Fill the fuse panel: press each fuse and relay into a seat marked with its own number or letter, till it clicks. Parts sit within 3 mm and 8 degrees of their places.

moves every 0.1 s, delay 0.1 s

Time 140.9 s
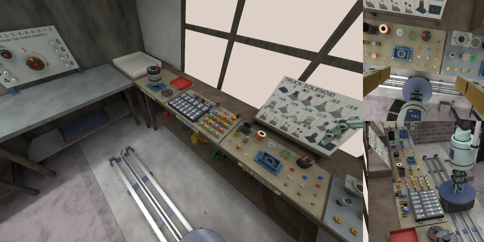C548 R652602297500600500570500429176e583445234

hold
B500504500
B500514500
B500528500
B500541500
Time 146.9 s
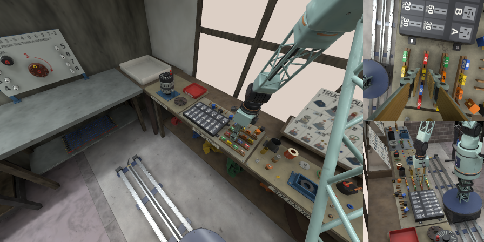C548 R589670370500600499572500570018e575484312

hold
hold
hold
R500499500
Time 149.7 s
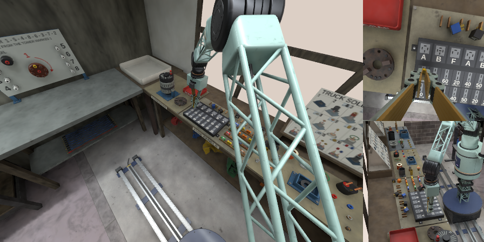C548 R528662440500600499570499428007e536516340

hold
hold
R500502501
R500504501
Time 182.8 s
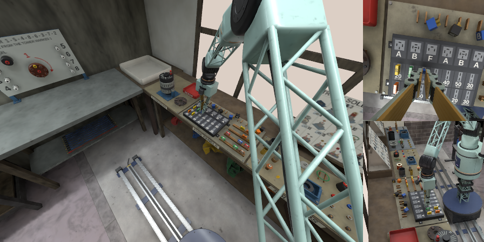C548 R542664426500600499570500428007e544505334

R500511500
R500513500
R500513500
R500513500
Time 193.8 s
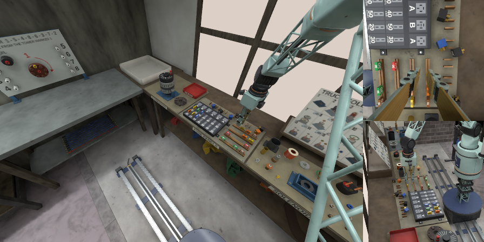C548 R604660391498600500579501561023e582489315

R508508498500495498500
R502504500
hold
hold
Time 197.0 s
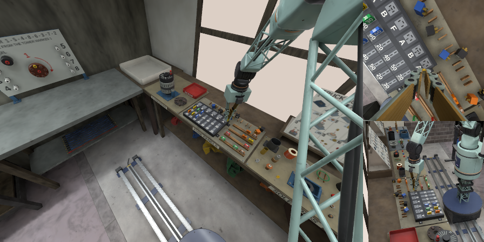C548 R581660404501600499600499501007e568492321

R454501521501534501500
R455500522501533501500
R455500521501533502500
R460502518501529502500
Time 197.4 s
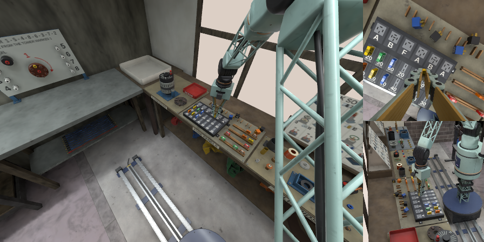C548 R558660414501600499585499447007e553496327

R468503515501523501500
R480504510501515501500
R491506504501507501500
R499506501
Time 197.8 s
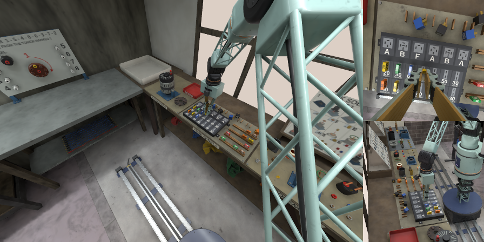C548 R549661418501600499570499429007e548499329

hold
hold
hold
R499501499
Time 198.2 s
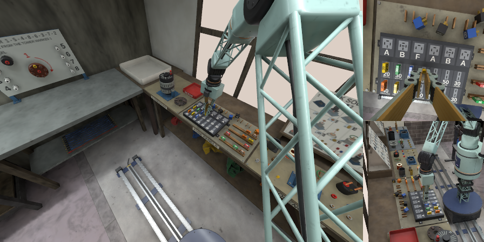C548 R549662419500600500570500428007e548500330

R499503499
R499506500
R500508500
R500510500
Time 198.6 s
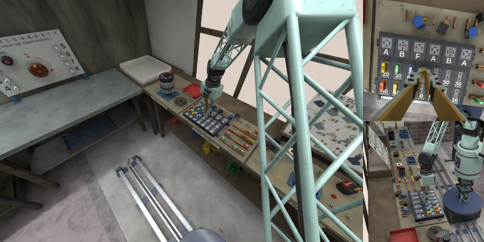C548 R548664419500600500570500428007e548500330

R500512499
R500512500
R500512500
hold
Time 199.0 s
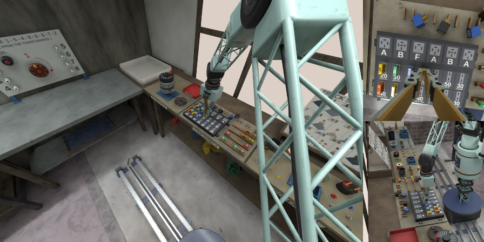C548 R549667419500600500570500428007e548502332

hold
R499505499
R499500499500500500515
hold
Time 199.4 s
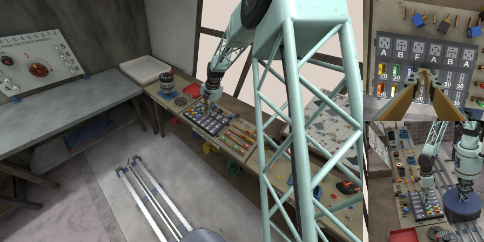C548 R549667418500600500570500428007e548502332

R500499500
hold
hold
hold
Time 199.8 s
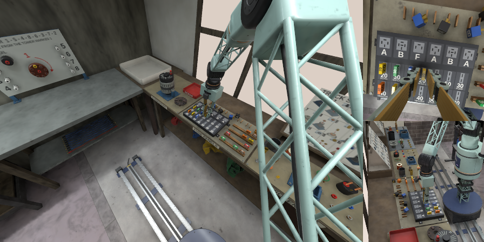C548 R549666419500600500570500428023e548502332

hold
R500495500
R500490500
R500484499
R502483498500499500500
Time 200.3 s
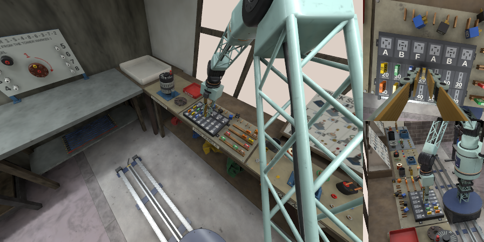C548 R549664419500600500570500428023e548501331

R509487493500493500500
R517494486500486500500
R528499477499478500500
R537499470499472500500
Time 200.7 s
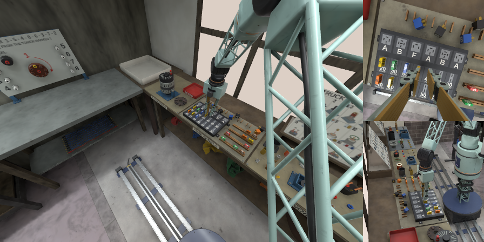C548 R554659414500600500579500439023e550496327

R543500467500469500500
R544499465499467500500
R544499464499466499500
R545501465499466499500
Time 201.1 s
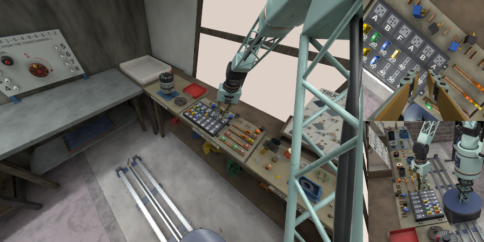C548 R572659400499600501598501482023e561489320

R544500464499466499500
R545500465499466499500
R544500465499466499500
R544501466498467498500
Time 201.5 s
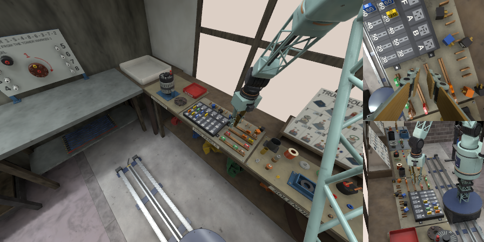C548 R591659385499600502594501533023e573483312

R538505470498471498500
R530509475499477498500
R519511485499485499500
R509510493498493499500
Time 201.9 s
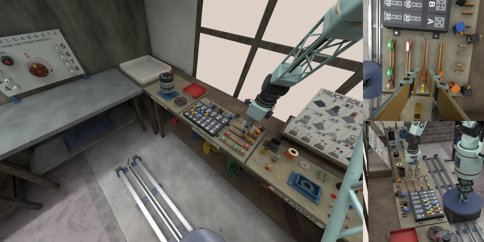C548 R606662372499600501574500567023e583481307

R503506499
hold
R500500500500500499500
hold
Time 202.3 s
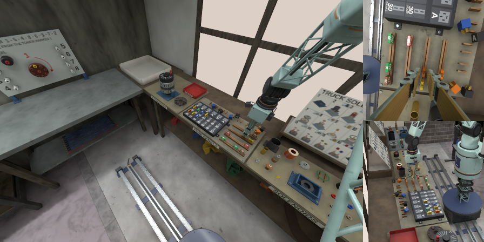C548 R607664371500600500572500570023e585482308

hold
R499503501
R500508501
R500512501
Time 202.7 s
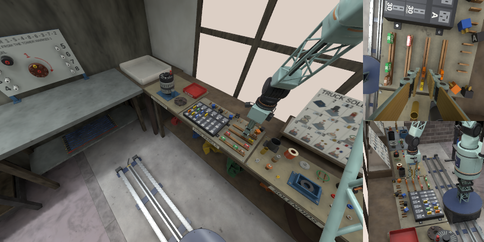C548 R607665372500600500572500570023e585483308

R500514500
R500512500
R500508500500500500478
R500503500
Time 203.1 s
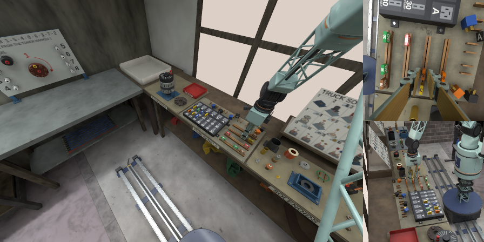C548 R607670372500600500572500570023e586486311

hold
hold
hold
hold
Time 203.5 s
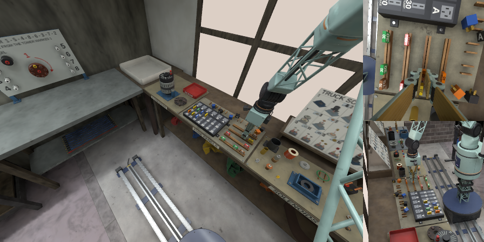C548 R607671372500600500572500570008e586487312

hold
R500496500
R500491500
R500483500
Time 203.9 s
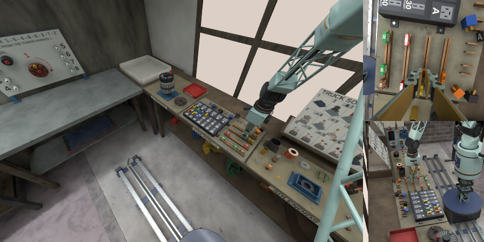C548 R607670372500600500572500570007e586486311

R499477501500501500500
R492476504500505500500
R483479509499511500500
R470486516499519500500
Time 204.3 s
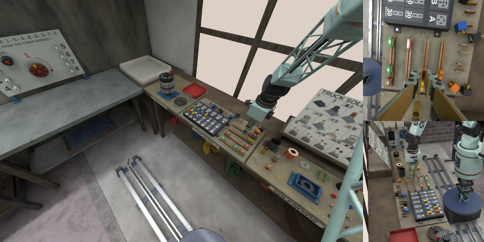C548 R605660373500600501576499565007e583481307

R458493521499526500500
R451499525500531500500
R449500527501532501500
R450501526501532501500
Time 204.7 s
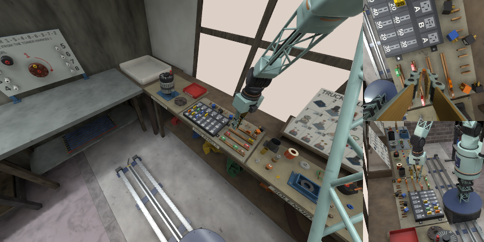C548 R585657384502600499597499525007e569481311

R450500526501532502500
R450500527501532502500
R450500526501532502500
R449501527501533501500
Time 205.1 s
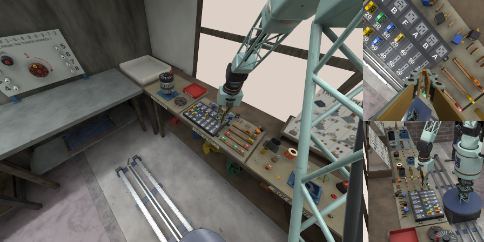C548 R566657394501600499599499483007e559484315

R449502527501533501500
R451503526502531501500
R459507521502527501500
R469510516502520501500
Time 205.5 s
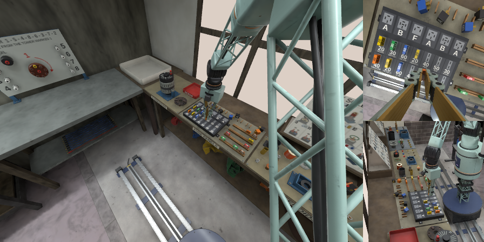C548 R544658405502600499580498440007e546490321

R483511509501511502500
R493509504501505502500
hold
R500501500
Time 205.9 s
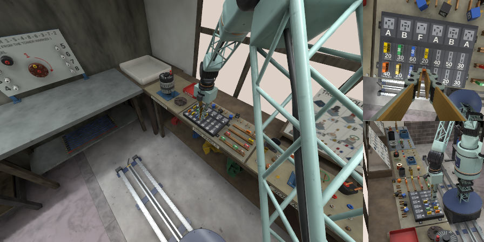C548 R538662408500600499569499428007e541494325

hold
hold
R501502500
R502503500
R501506501
